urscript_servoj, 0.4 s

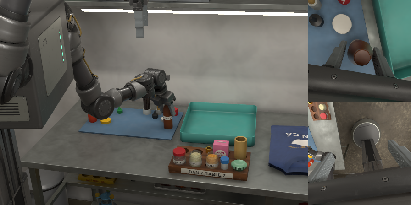R joints 157 -5 -119 99 -37 60 -154, 385 33 657, 0 0 -100, 0 -100 0, 110. L joints 11 10 45 83 14 -76 -7, 405 647 90, 22 30 -93, 81 -59 0, 53. Torso joints 923. Base. Camera 531 -1203 1004, -9 90 -42, 100 8 -5
servoj([2.7434, -0.0855, -2.0746, 1.7252, -0.6539, 1.0519, -2.6857]) # right
rq_move(0) # right
servoj([0.1857, 0.1798, 0.7863, 1.4572, 0.2520, -1.3329, -0.1155]) # left
rq_move(133) # left
set_torso([0.923])
set_base([0.000, 0.000, 0.0000])

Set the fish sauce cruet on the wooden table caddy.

servoj([2.7431, -0.0864, -2.0749, 1.7240, -0.6539, 1.0524, -2.6860]) # right
servoj([0.1856, 0.1800, 0.7887, 1.4581, 0.2506, -1.3343, -0.1167]) # left
rq_move(166) # left
